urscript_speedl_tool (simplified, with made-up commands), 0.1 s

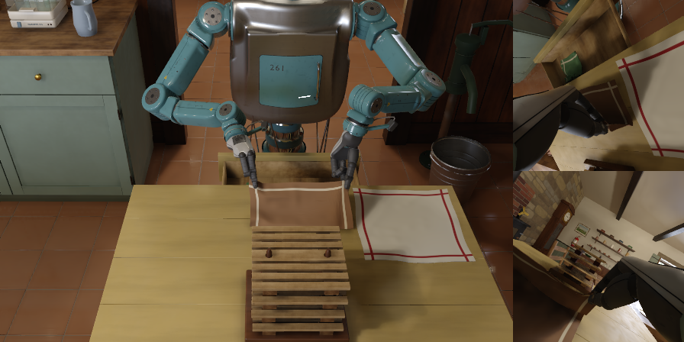R -3 879 1052, 26 75 -60, 0 -62 -78, 0, tips 15 40 125, 16 53 126, 7 45 63. L 234 879 1046, 0 63 -78, 53 -66 -54, 0, tips 13 -40 125, 17 -51 126, 7 -45 63. Base. Camera 1779, 0 62 78, 100 0 0

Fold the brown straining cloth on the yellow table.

right: speedl(in_tool([0.006, -0.064, 0.006, -0.14, 0.00, -0.03]), a=5)
right: rq_move(255)
right: set_thumb([0.000, 0.000, 0.000])
right: set_index([0.000, 0.000, 0.000])
right: set_middle([0.000, 0.000, 0.000])
left: speedl(in_tool([0.040, -0.054, -0.009, 0.07, 0.05, 0.01]), a=5)
left: rq_move(255)
left: set_thumb([0.000, 0.000, 0.000])
left: set_index([0.000, 0.000, 0.000])
left: set_middle([0.000, 0.000, 0.000])
set_base([0.000, 0.000, 0.00])
